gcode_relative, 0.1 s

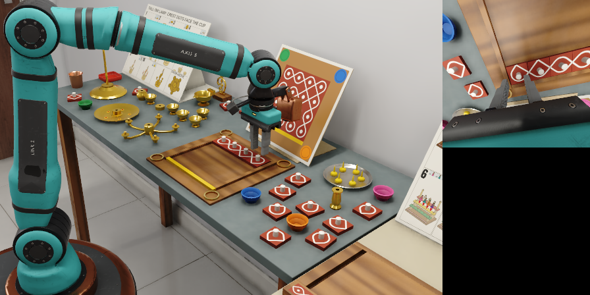R 625 -244 61, 0 0 -100, -13 99 0, 32. Camera -83 -1249 703, 45 76 -46, 86 -51 0

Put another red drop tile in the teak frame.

G91 G1 X6.0 Y-22.6 Z6.5 A0.0 B0.0 C-4.8 S32.3
